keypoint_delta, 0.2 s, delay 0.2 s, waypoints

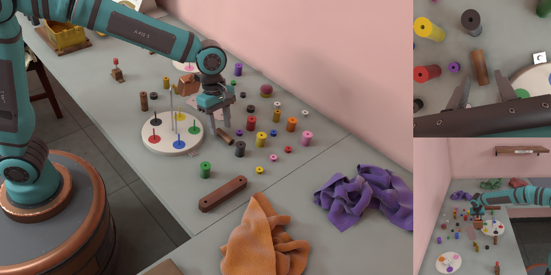R 63 782 873, 17 96 -22, -78 0 -62, 46. Base. Camera 817, 2 69 73, 100 -3 0

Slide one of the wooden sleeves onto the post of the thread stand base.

R500517500468499476531499525 B500499500
